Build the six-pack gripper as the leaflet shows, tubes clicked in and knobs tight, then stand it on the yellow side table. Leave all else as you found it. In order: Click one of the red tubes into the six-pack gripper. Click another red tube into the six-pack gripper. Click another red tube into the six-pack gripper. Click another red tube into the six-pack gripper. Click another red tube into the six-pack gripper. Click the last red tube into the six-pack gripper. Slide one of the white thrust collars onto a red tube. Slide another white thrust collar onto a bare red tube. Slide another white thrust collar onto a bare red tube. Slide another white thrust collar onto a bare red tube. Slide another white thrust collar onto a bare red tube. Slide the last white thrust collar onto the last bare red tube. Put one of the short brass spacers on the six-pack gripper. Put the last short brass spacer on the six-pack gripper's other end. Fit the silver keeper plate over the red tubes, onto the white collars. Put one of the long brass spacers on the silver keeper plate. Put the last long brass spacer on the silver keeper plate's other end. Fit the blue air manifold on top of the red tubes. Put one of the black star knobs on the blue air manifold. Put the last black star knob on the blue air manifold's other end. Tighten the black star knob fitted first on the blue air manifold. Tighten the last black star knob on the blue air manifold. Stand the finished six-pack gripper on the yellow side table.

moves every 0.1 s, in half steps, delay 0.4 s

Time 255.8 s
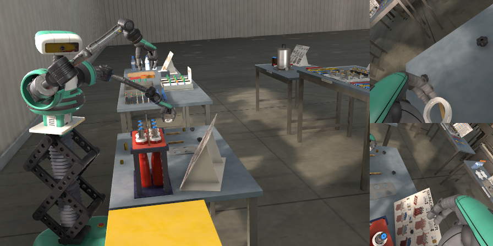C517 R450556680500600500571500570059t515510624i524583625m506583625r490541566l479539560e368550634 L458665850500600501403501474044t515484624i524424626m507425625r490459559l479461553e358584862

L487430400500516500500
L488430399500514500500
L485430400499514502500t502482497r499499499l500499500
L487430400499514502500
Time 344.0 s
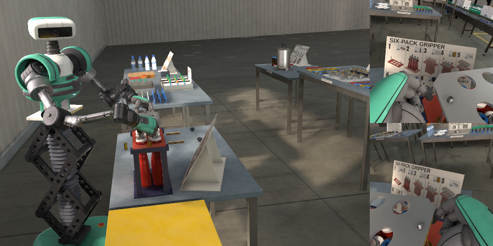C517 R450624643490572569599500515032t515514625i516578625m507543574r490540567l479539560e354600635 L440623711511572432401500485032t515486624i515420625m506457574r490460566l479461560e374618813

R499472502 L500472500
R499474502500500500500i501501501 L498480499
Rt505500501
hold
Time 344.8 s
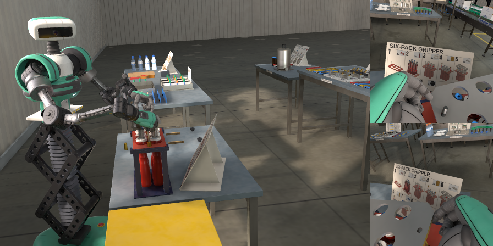C517 R450618642489572569599501514033t511514624i513581626m507543574r490540567l479539560e355599634 L440617711511572432401500485032t515486624i515420625m506457574r490460566l479461560e377616811

L498496505e506496507
Rt509500500i502498500 L496496509
Rt509500500
Rt509500500i502498500
hold
Rt509501500
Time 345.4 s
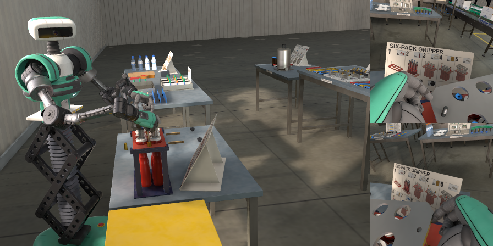C517 R450618642489572569599501514033t513514624i514580625m507543574r490540567l479539560e355599634 L440616711511572432401500485032t515486624i515420625m506457574r490460566l479461560e377616811

hold
Rt509501500i503499500 L499510508
L501524513
Rt509501500 L500536515
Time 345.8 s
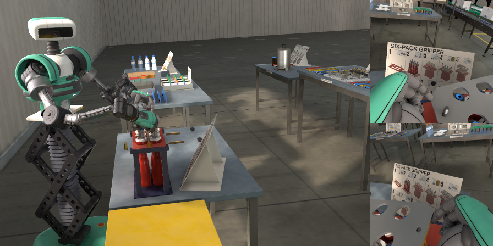C517 R450618642489572569599501514033t514513624i515579625m507543574r490540567l479539560e355599634 L440616711511572432401500485032t515486624i515420625m506457574r490460566l479461560e377616812

L499540513
L498538504
Rt509502500 L500530491
Ri501499500 L501516483
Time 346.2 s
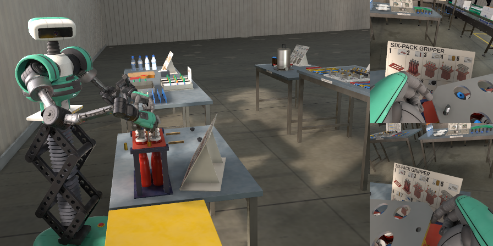C517 R450618642489572569599501515033t515514624i516579625m507543574r490540567l479539560e355599634 L441619712511572432401500485032t515486624i515420625m506457574r490460566l479461560e375617814

L501504483
Rt509502501 L500490489
L498484499
R499490508 L498486504
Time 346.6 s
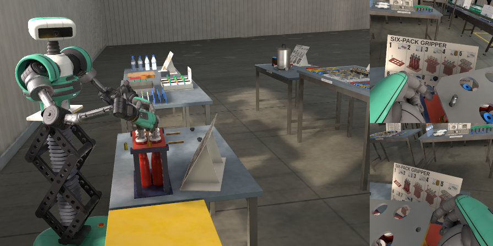C517 R450618642489572568599501514033t515514624i516579625m507543574r490540567l479539560e355599634 L441627711511572432401500485032t515486624i515420625m506457574r490460566l479461560e373618813

R499492506 L498490505
R500494504 Li501501500
R500498504
Rt507502499
